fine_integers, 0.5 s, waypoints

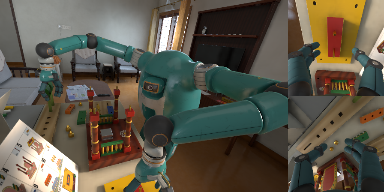R 545 -338 204, 0 0 -100, -84 -54 0, 44, tips 0 -31 145, 12 30 147, -12 30 147. L 457 311 116, 1 0 -100, 96 -29 1, 84, tips 0 51 146, 12 -50 147, -12 -50 147. Base. Camera 673 456 539, -67 -63 -38, -72 69 12
54454,-33809,20412,27538,-15066,2,4384,0,-3117,14505,1151,3000,14676,-1151,2955,14654,45669,31065,11590,25188,18614,91,8374,0,5120,14582,1151,-4962,14655,-1151,-4966,14664,0,0,0

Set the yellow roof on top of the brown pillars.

54452,-33783,20427,27546,-15060,19,4465,0,-3112,14503,1152,3041,14669,-1152,2950,14647,45045,31199,6524,25202,18594,87,7025,0,4520,14582,1151,-4141,14652,-1152,-4145,14660,8,-8,1
